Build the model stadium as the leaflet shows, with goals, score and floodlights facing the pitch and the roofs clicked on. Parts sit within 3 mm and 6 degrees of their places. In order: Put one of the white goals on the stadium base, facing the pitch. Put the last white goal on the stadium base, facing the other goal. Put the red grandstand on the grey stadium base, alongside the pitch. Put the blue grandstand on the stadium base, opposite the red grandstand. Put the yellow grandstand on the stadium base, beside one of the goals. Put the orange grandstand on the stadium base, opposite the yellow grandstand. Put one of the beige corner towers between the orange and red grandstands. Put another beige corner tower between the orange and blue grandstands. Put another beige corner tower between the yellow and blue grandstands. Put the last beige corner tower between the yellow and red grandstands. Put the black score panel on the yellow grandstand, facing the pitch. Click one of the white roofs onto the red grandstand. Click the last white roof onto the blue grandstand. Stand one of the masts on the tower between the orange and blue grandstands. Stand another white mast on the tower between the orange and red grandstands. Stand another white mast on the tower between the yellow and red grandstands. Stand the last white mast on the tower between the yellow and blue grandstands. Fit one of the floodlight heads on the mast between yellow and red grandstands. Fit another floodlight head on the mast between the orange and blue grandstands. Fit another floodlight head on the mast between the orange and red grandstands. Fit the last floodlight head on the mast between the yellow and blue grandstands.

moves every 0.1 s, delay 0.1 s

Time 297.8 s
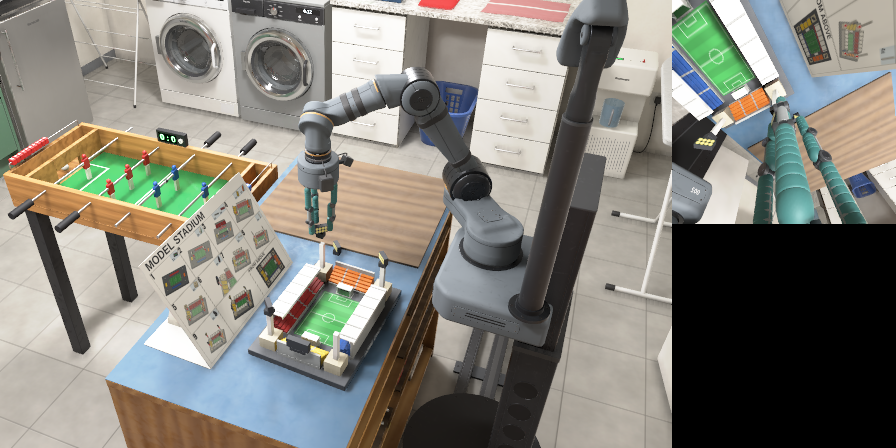C536 R488745586500600500402500519039e544655591

R500500500
R500500500500499500500
hold
R500500500500500500500
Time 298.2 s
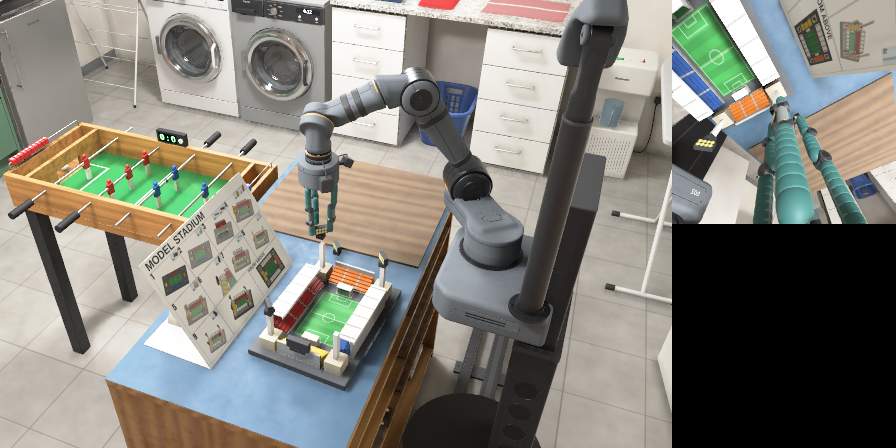C536 R488745586500600500402500518039e544655591

hold
hold
R500501500
R500503501
R501504501
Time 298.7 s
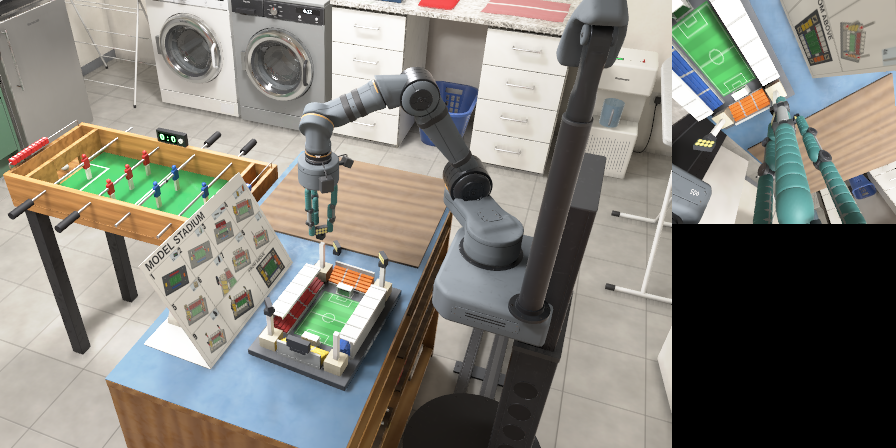C536 R488746586500600500402500518039e544655591

R501505501
R500505501499500500500
R500505501
R500505501
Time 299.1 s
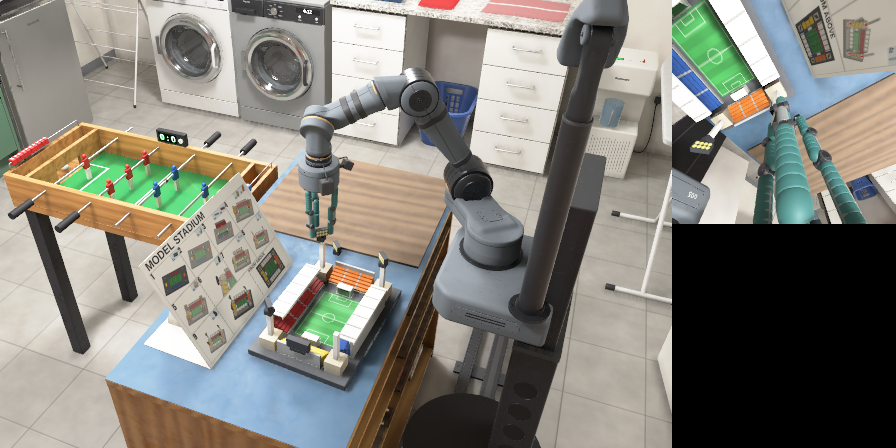C536 R488748586500600499402500519039e544656592

R501505500
R501505500
R501505500
R500505500
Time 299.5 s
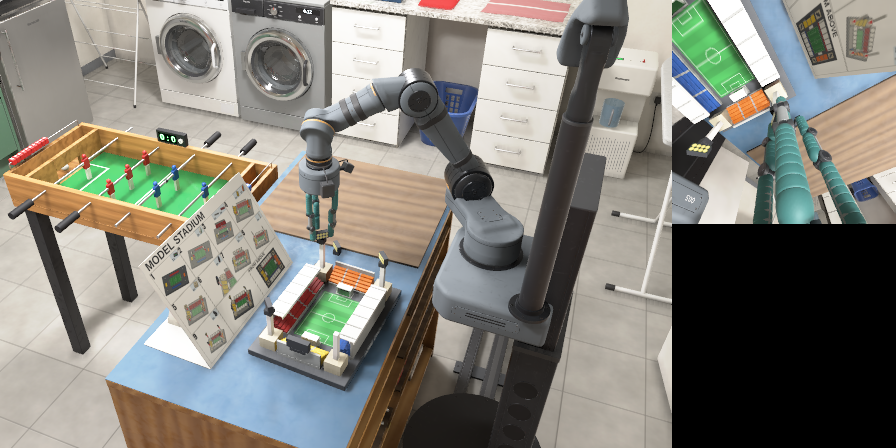C536 R488750586500600499402500519039e544656592

R500506500
R500506500
R500505500
R500504500
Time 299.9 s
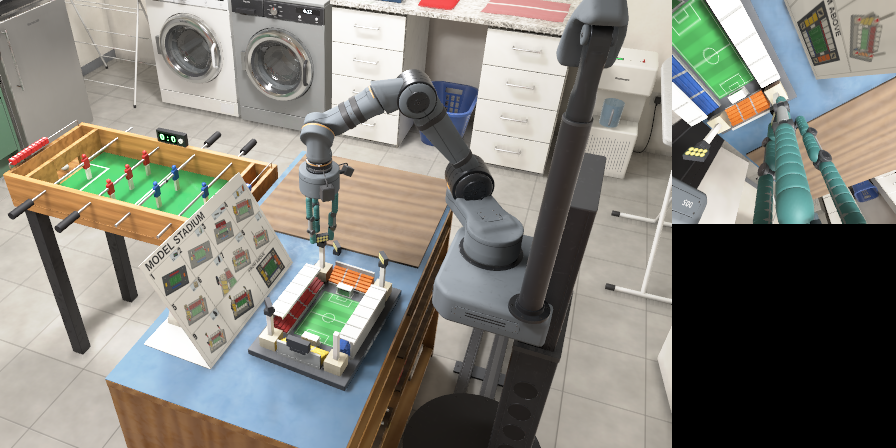C536 R488753586500600499402500518039e543657592

R500504500
R500503500
R500502500
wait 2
R500500500
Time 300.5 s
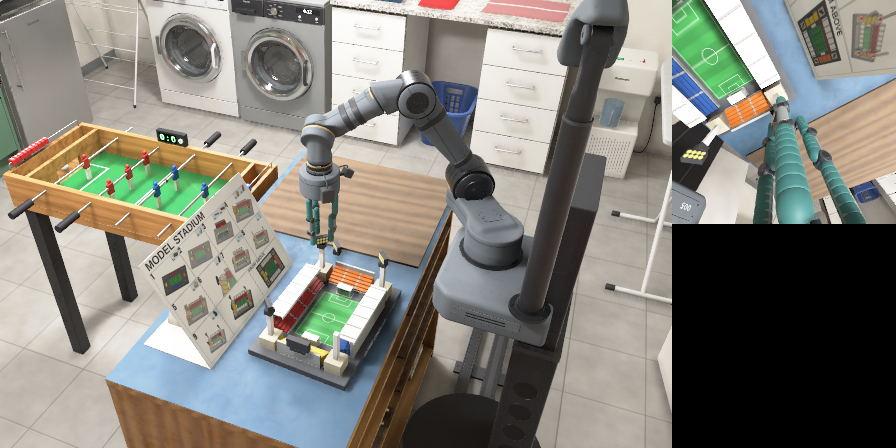C536 R488754586500600499402500519039e543657592

hold
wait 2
R499500500500500500515
R499500500500500500511
hold
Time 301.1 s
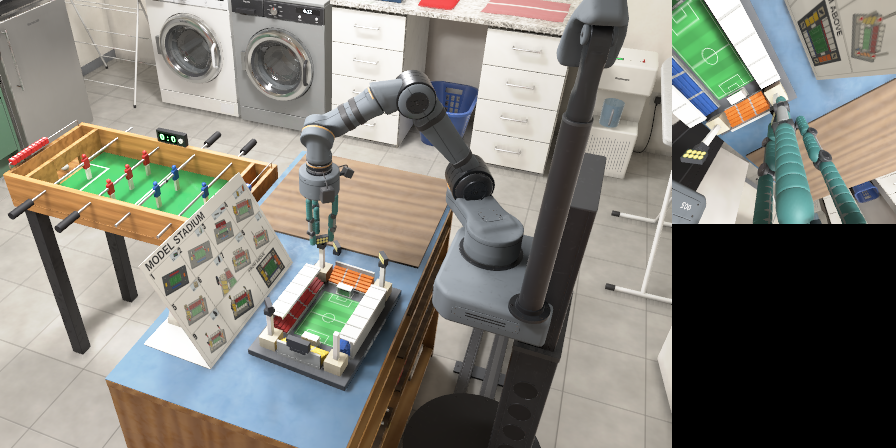C536 R488754586500600499402500519042e543657592

hold
hold
hold
R500495500
R500488500
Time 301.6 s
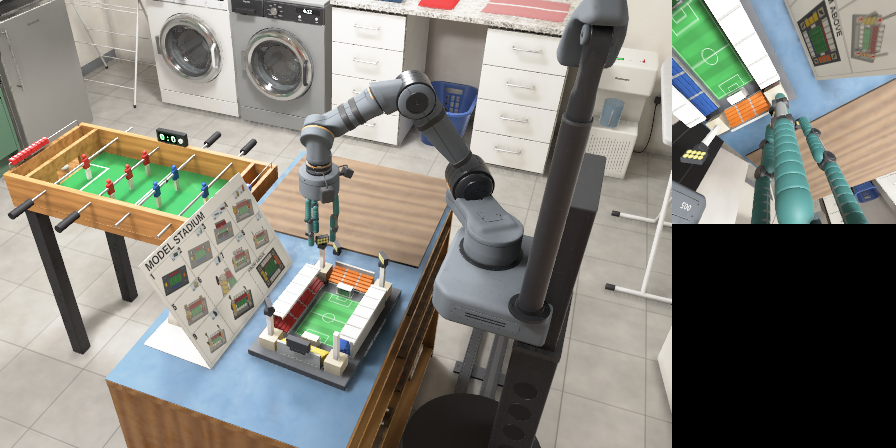C536 R488754586500600499402500519051e542657592

R500478502500501499500
R500473505500503499500
R500484512500506500500
R501501521501511500503
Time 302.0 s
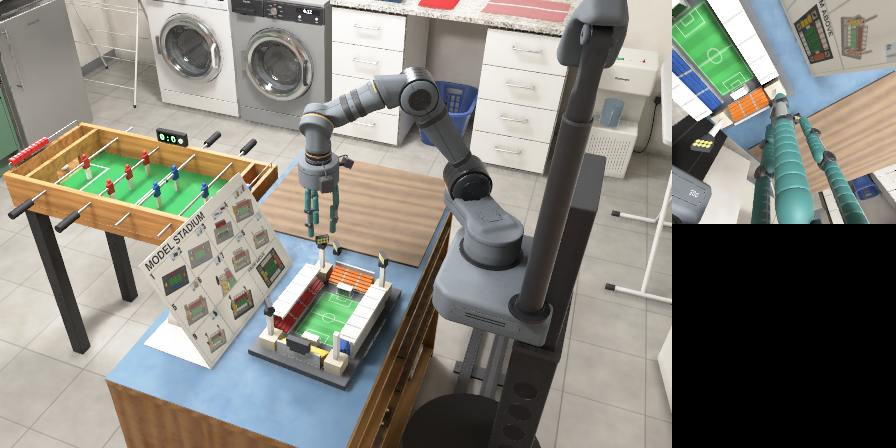C536 R488745587500600499402501520051e544655592

R504521530501515500500
R506536534500518500504
R510543534500519500500
R513543531501519500500
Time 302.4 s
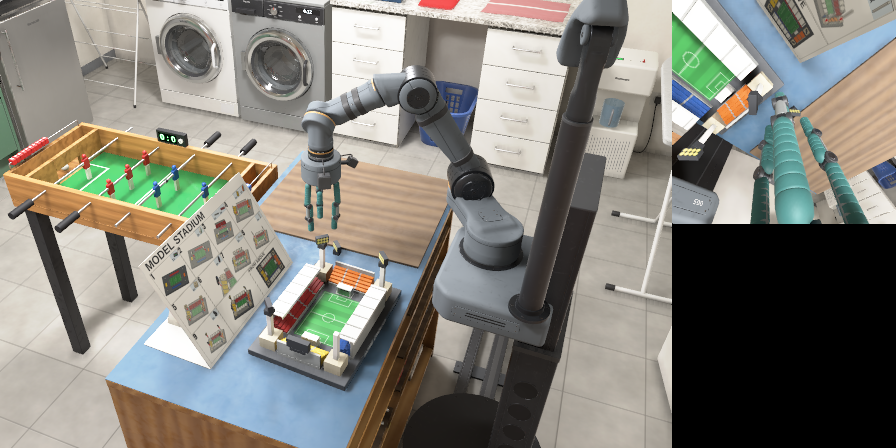C536 R490752599500600499408501540055e544657597

R514540525501516500500
R513535519501512501500
R508525512501507501500
R504515505500504500500
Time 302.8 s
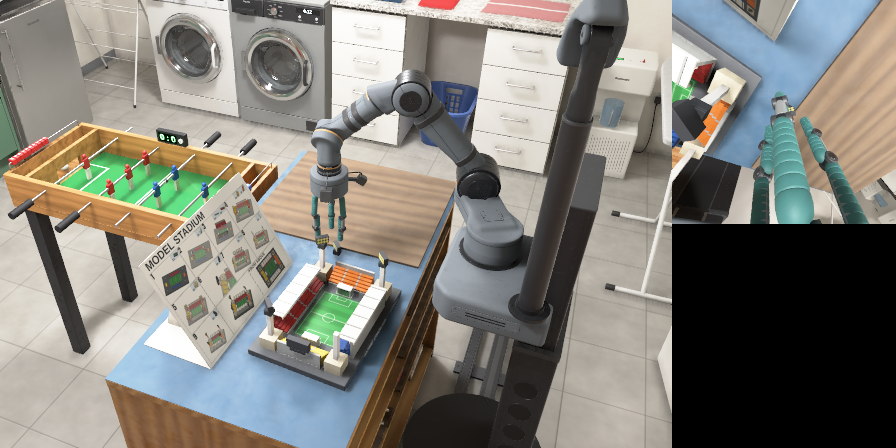C536 R495768609501600500419501559055e543662603

R501506501500501500500
hold
hold
hold
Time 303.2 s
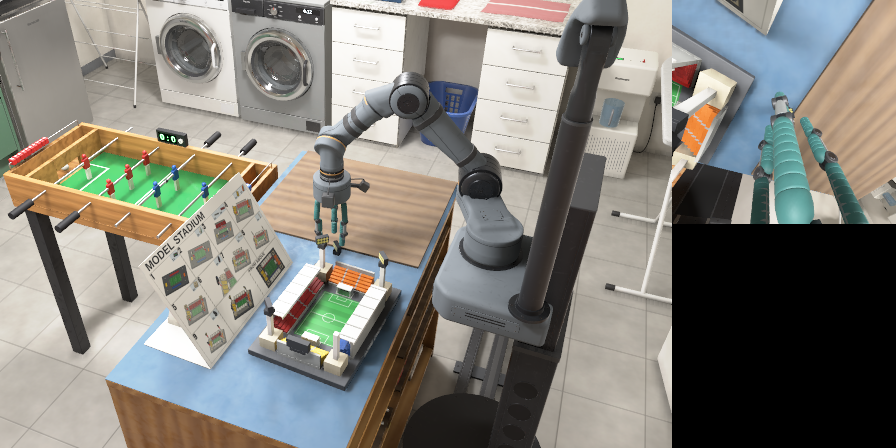C536 R496774611500600500422500563055e542663604

hold
R500503500
R500506500
R500510500e499508501
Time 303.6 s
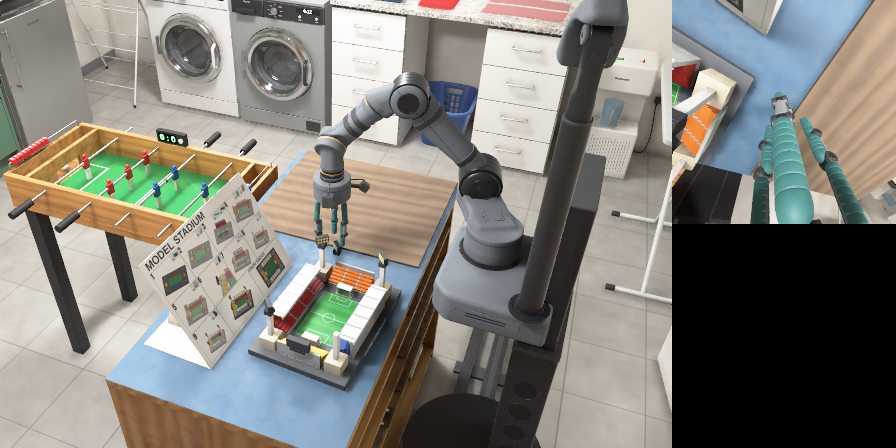C536 R496775611500600500422500563055e542664604

R500514500
R501516500
R500515500
R500511500
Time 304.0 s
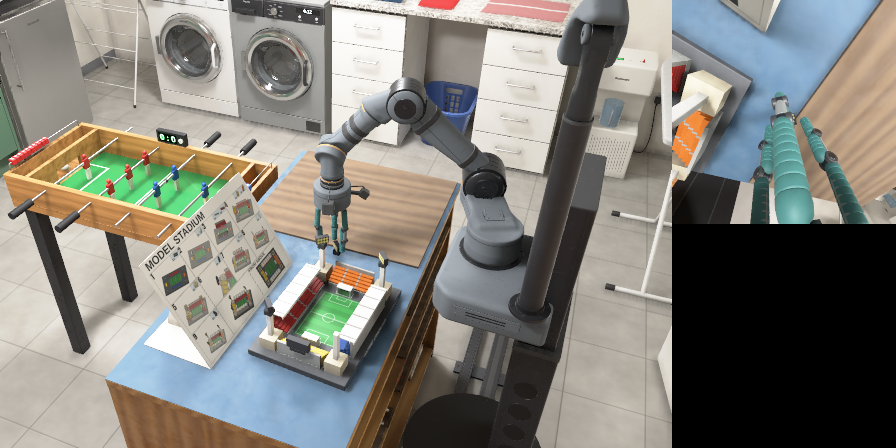C536 R496780611500600500422500563055e540667604

R500507500
R500503500
hold
hold
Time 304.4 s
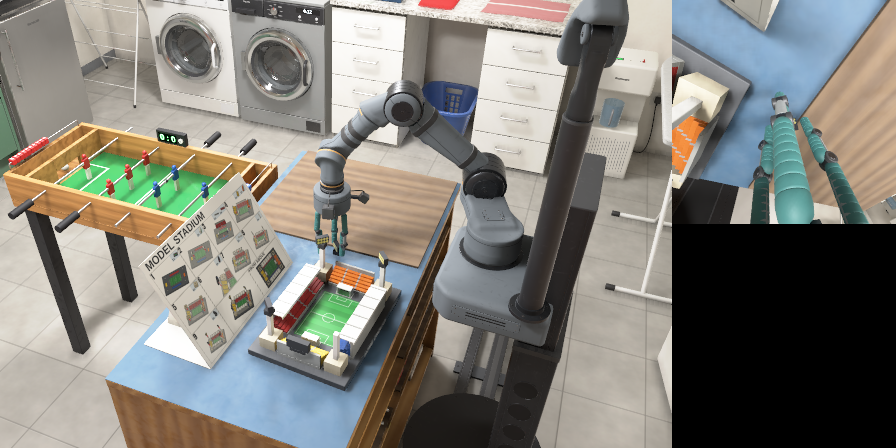C536 R496783611500600500422500563055e539669605

R500500500500500500479
hold
hold
hold
hold
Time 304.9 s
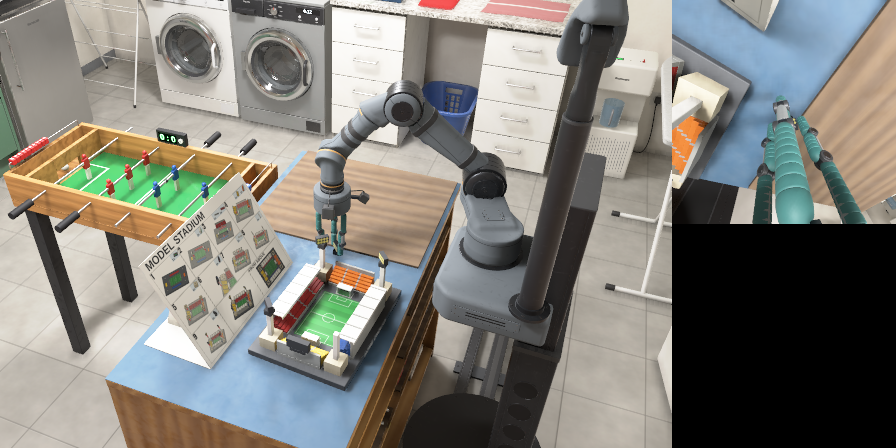C536 R496783611500600500422500563041e539669605

hold
hold
R500500500500500500490
hold
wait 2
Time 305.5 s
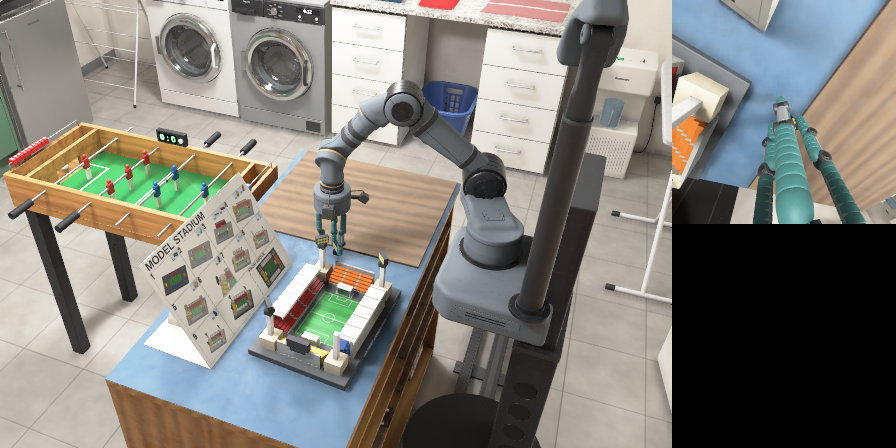C536 R496783611500600500422500563039e539669605

hold
R500494500
R500486500
R500475500
R500467500
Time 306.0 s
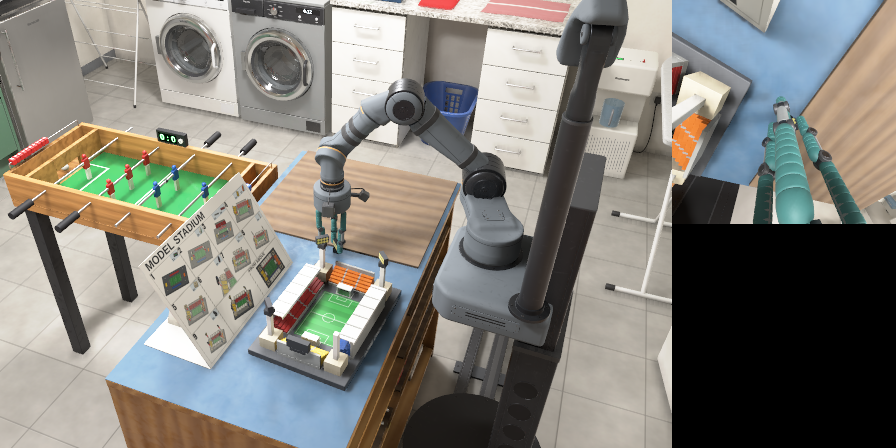C536 R496780611500600500422500563039e540667604

R500462498500501500500
R500461494500503500500
R501462484500507499500
R502464474500512499500
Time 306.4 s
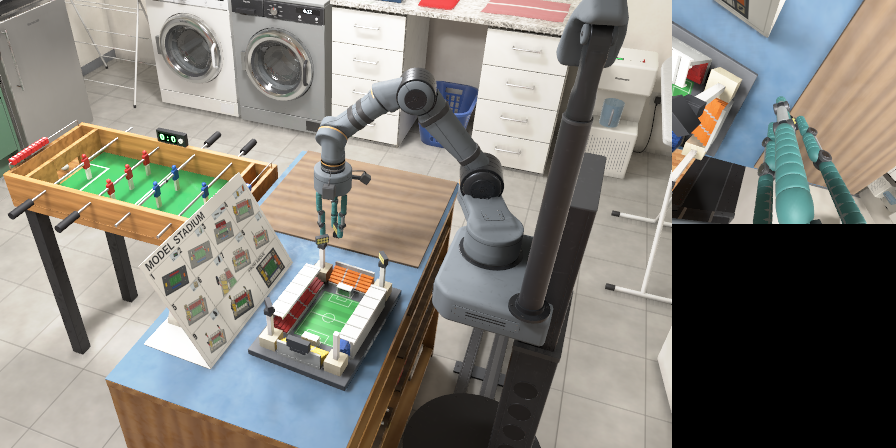C536 R496765610499600500424499564039e547660603

R502468464500516499500
R503472457500518499500
R502475453500520499500
R502477452499521499500
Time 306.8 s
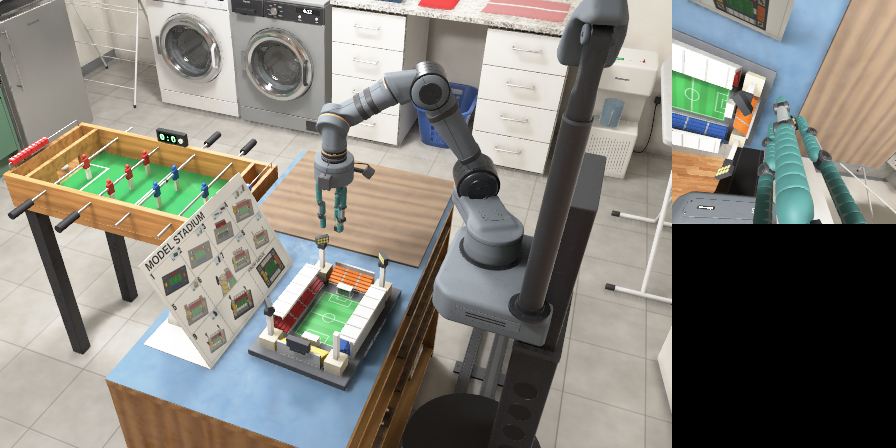C536 R497750596499600500439499580039e552653596

R502480451499522499500
R502482450499522499500
R502483450500522500500
R501484449500522500500e495501482
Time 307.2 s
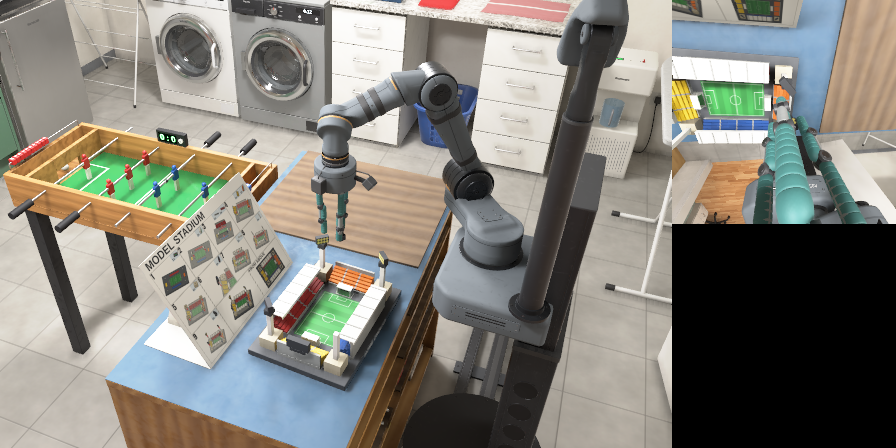C536 R498741575500600500468500595039e553651588

R501486449499522499500e491504480
R501488449499523499500e489504479
R500490448499523500500
R499492447499523500500
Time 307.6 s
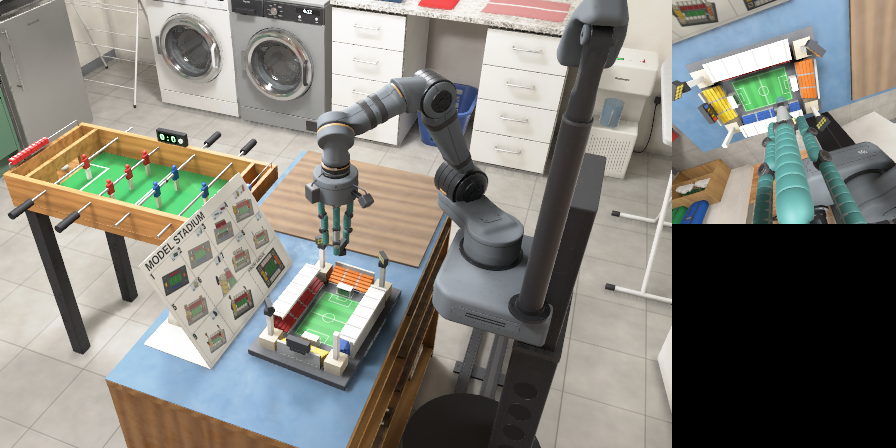C536 R498735553500600500501500600039e550651579

R499494447500523500500
R499497447500523500500
R499500447499523500500
R499503449499522500500
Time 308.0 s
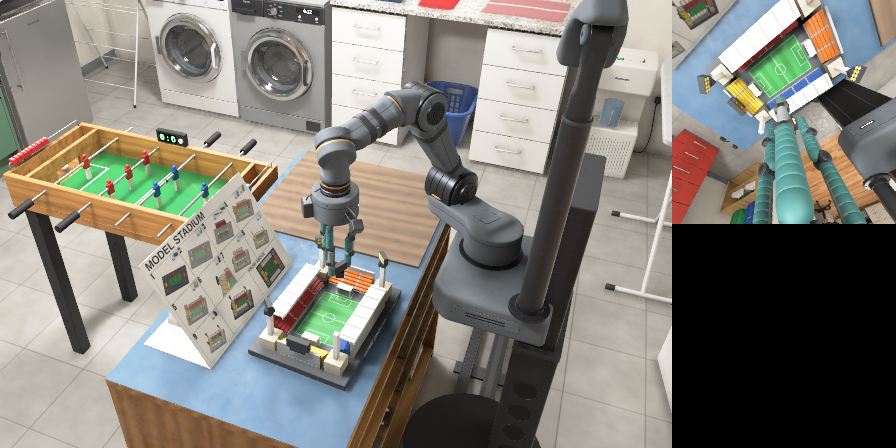C536 R498732530500600500535500594039e543654567

R499510455499520500500
R498518462500517500500
R498524475499511500500
R498525487499505500500e496515491
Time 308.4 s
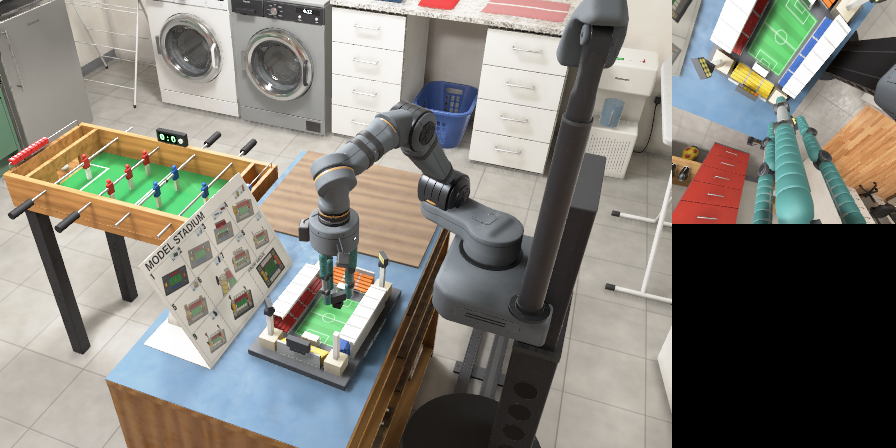C536 R497736510501600500561499579039e536659553

R500520496499502501500e501511498
R500512500499501501500
R500506501
hold
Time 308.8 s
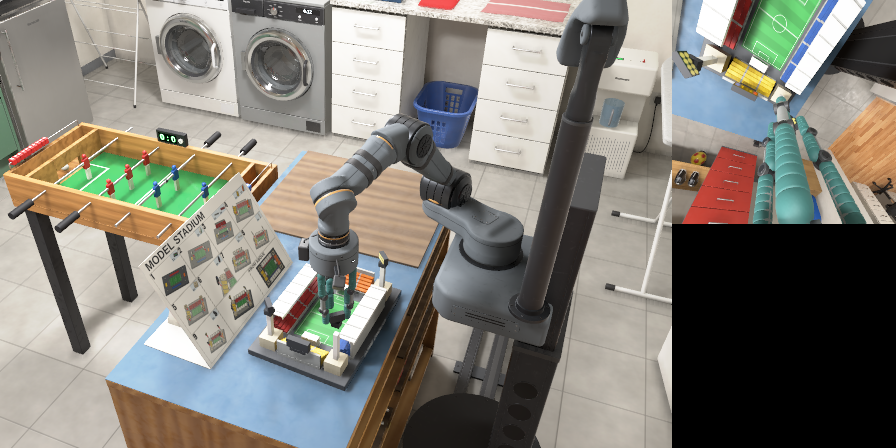C536 R497745507500600499566500576039e535663551

hold
hold
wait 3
R500501500
R500502500
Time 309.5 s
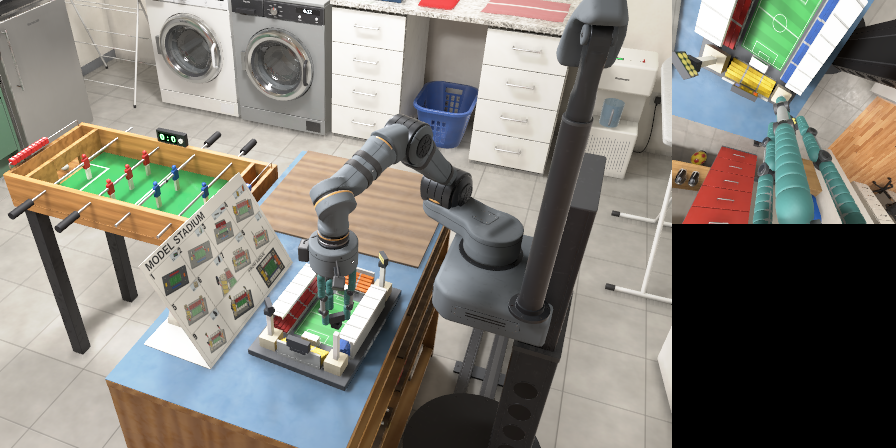C536 R497745507501600499565500576039e535663551

R500504500
R500505500
R499505500500500501500
R499505500
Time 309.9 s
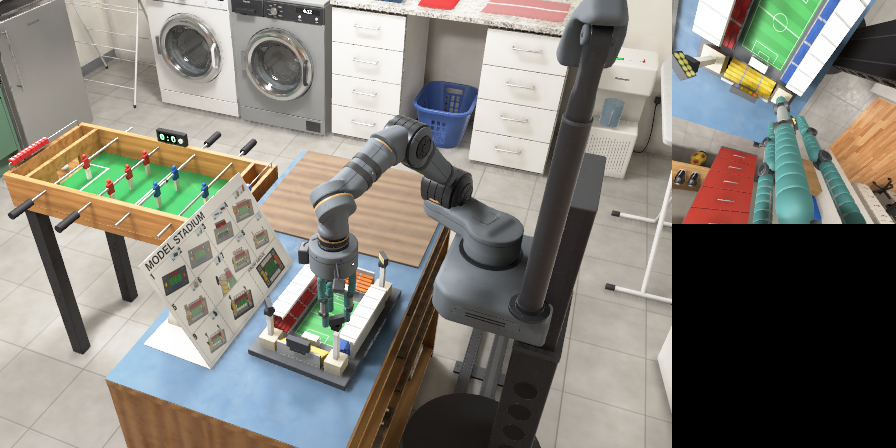C536 R497747507500600499565500576039e535664551

R500506500
R500506500
R500505500
R500505500
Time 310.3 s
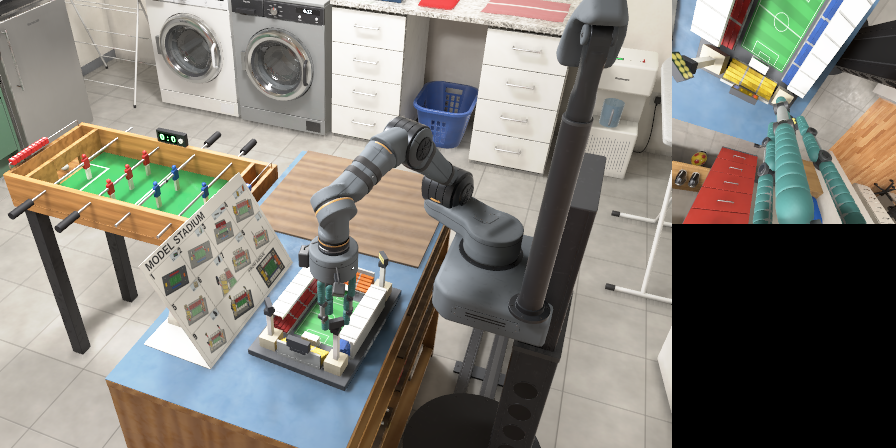C536 R497749507500600499565501576039e535665550

R500505500
R500505500
R500505500
R500506500
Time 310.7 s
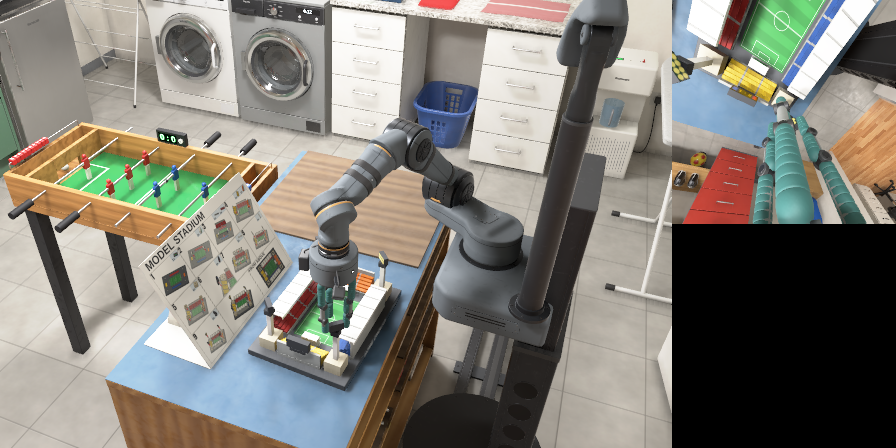C536 R497751507500600499565501576039e535665550

R500505500
R500504500
R500503500
hold
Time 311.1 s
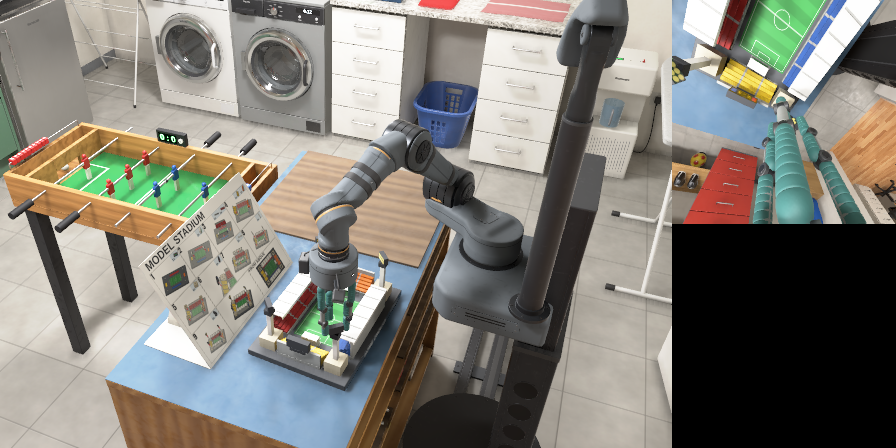C536 R497754507500600499566501576039e535666550

hold
R500501500501500500514
R500501500501500500511
hold
hold
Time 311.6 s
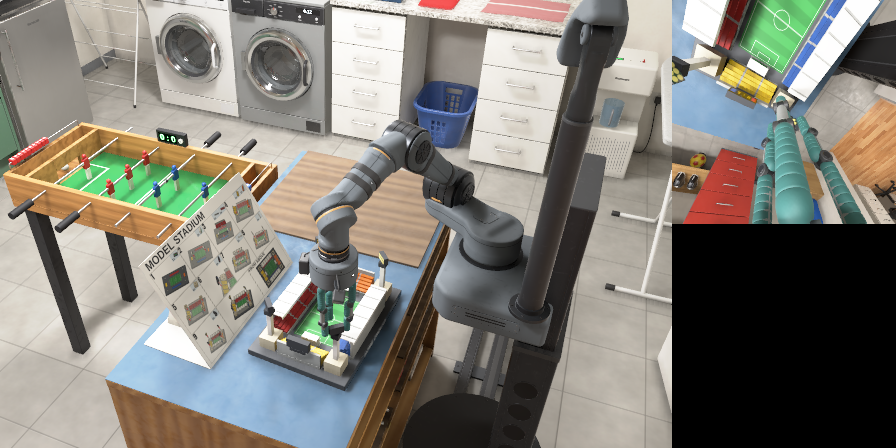C536 R497754507500600500566500576042e535666550

hold
hold
hold
hold
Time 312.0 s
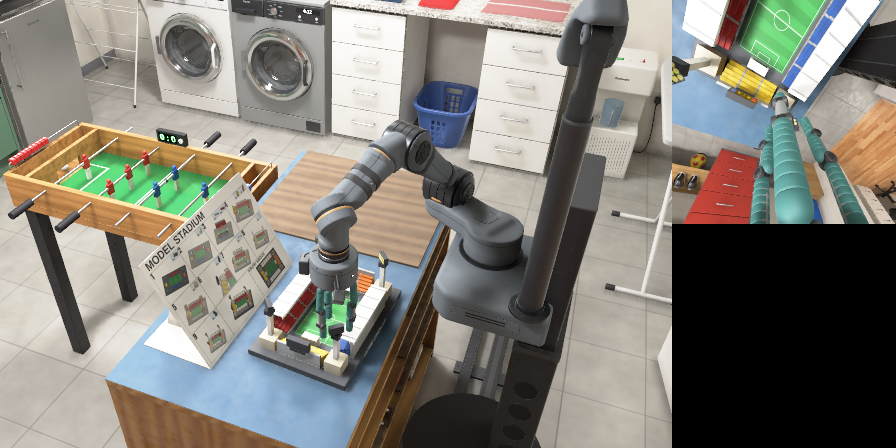C536 R497754507500600500566500576053e535666550

hold
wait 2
R500494500
R501486501500500500503
R503474502
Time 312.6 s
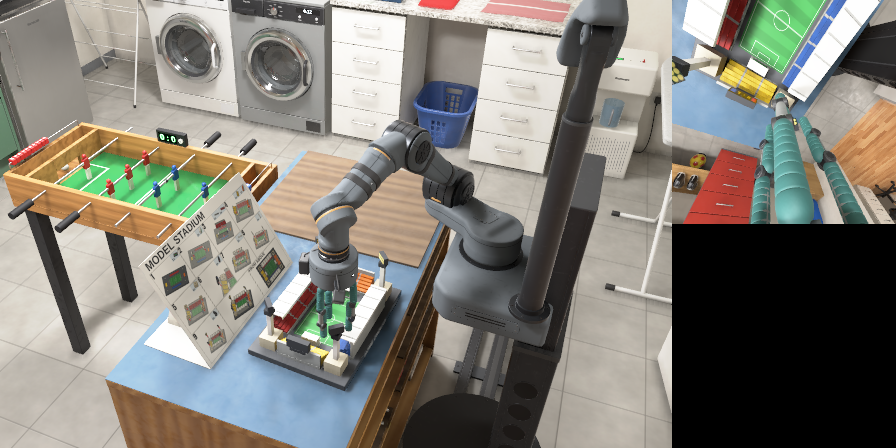C536 R497753507500600500565500576051e535666550

R506464503500500500513
R512457506
R519455510500500500518
R523455513
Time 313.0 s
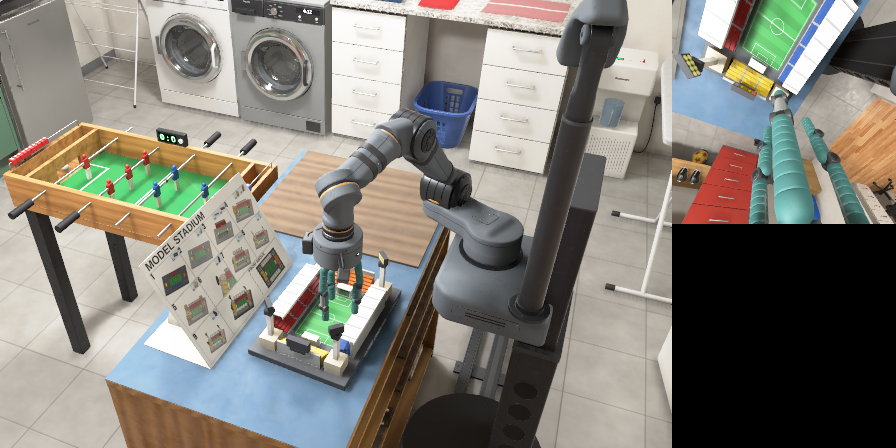C536 R499739508499600499565501576063e538660553

R523458513501500499512
R518469509
R511481505
R506491503
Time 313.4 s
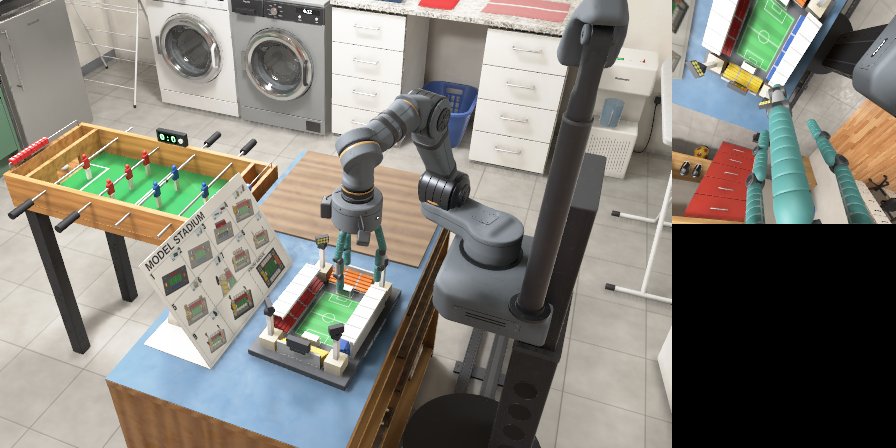C536 R508721513499600499566501575080e545652560

hold
hold
hold
hold
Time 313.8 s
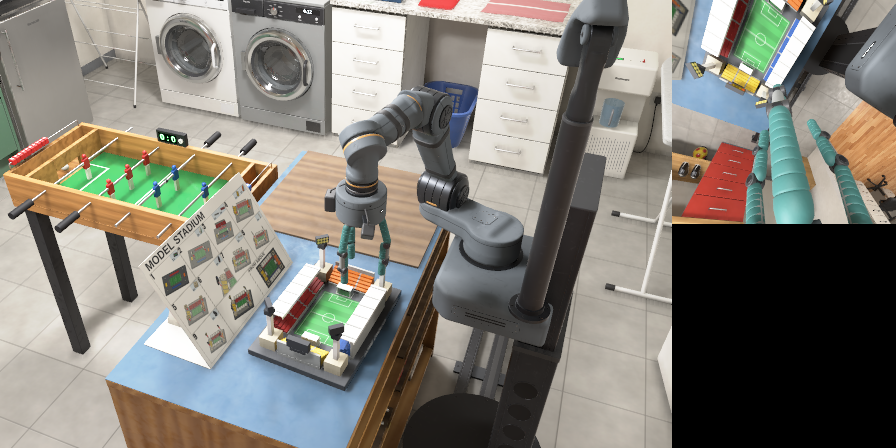C536 R510719514500600500566500575080e546652560

hold
hold
hold
hold
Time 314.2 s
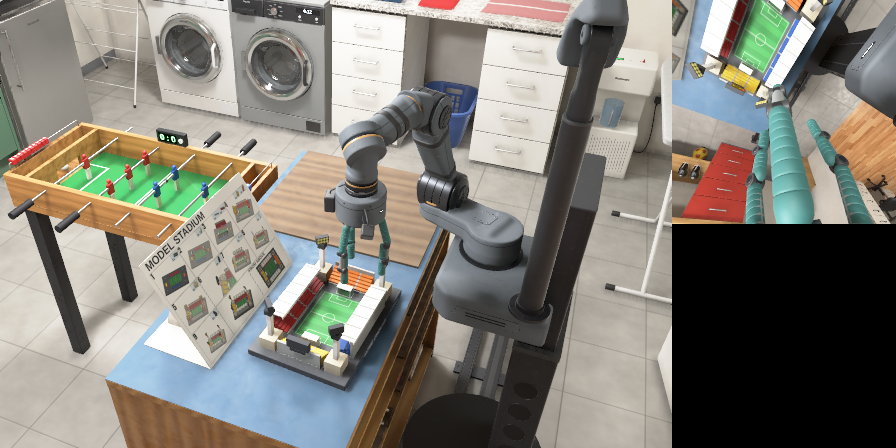C536 R510719514500600500566500575080e546652560

hold
hold
hold
hold
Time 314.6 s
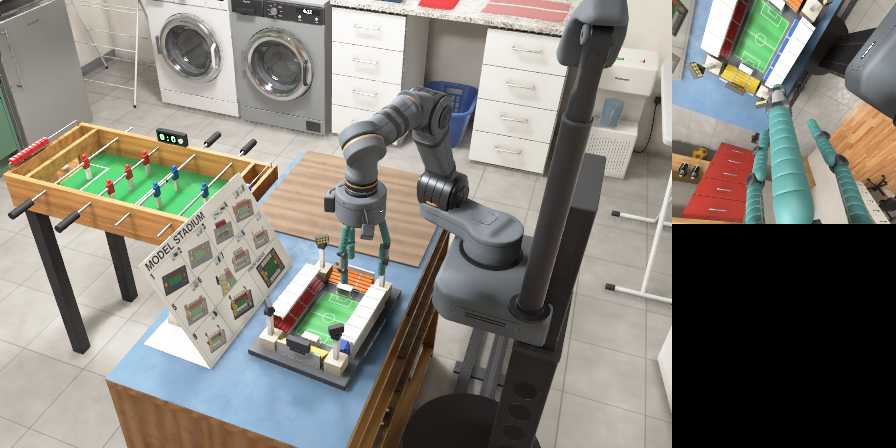C536 R510719514500600500566500575080e546652560

done
